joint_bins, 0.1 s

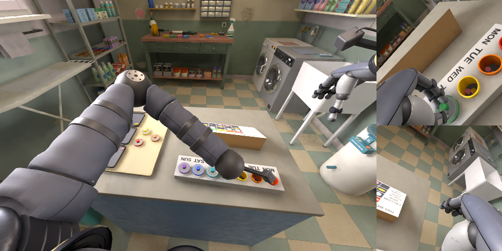R joints 93 45 -57 101 -112 100 -133, 568 -222 338, 0 0 -100, 100 0 0, 96, tips 15 -12 123, 21 106 124, 4 106 125, -13 107 122, -28 104 102. L joints 99 12 -115 118 50 -77 115, 447 -21 58, 0 0 -100, -100 3 0, 8, tips 14 -34 124, 23 -58 125, 6 -56 125, -10 -43 56, -22 -42 51. Torso joints 658. Base. Head 20 42. Camera 129 28 556, 70 25 -67, 34 -94 0

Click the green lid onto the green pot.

128 128 128 128 128 128 128 255 128 128 128 128 128 128 128 128 128 128 128 128 128 128 128 128 128 128 128 128 128 128 0 128 128 128 128 128 128 128 128 128 128 128 128 128 128 128 128 128 128 128 128 128
